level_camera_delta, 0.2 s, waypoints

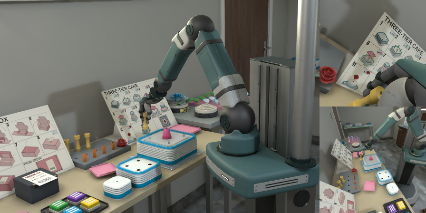R -89 498 1693, -7 99 12, -51 -14 85, 11, tips 15 32 125, 24 58 125, 7 56 126. Base. Camera 1413, -1 25 97, 100 5 0

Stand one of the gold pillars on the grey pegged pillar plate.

R550501504499509499489t500505499i499499500m500497499 B500500500
